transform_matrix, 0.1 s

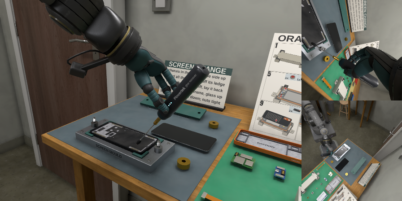R 486 13 146, 23 -55 -81, 92 38 0, 21, tips 13 22 104, 20 55 106, 5 55 106. Base. Camera 255 -271 286, 52 78 -34, 83 -55 2
matrix: -0.307 0.924 0.229 0.486 0.744 0.383 -0.547 0.013 -0.593 0.002 -0.805 0.146; gripper: 0.021; thumb: 0.013 0.022 0.104; index: 0.020 0.055 0.106; middle: 0.005 0.055 0.106
base: 0.000 0.000 0.000

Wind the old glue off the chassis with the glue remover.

matrix: -0.307 0.924 0.228 0.486 0.745 0.383 -0.547 0.009 -0.593 0.002 -0.805 0.143; gripper: 0.006; thumb: 0.014 0.039 0.099; index: 0.019 0.048 0.104; middle: 0.005 0.046 0.102
